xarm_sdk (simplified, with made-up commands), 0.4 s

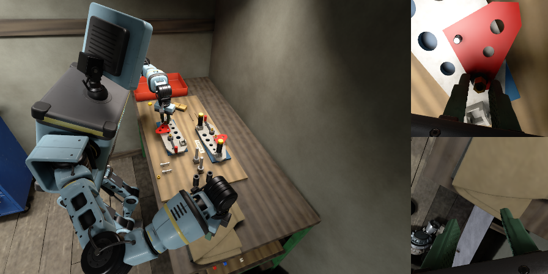R 508 -416 204, 0 0 -100, 52 86 0, 52. L 306 301 92, 0 0 -100, -94 35 0, 25. Base. Camera 401 -733 903, 11 74 -67, 99 -8 9
right.set_servo_cartesian([508.4, -415.5, 203.8, 179.9, 0.0, 148.9])
right.set_gripper_position(405)
left.set_servo_cartesian([306.0, 300.7, 91.8, 180.0, 0.0, -110.3])
left.set_gripper_position(193)
base.move(0.0, 0.0, 0.0)

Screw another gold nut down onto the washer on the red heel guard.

left.set_servo_cartesian([305.7, 300.7, 91.5, 179.9, 0.0, -56.8])
base.move(0.0, 0.2, 0.0)
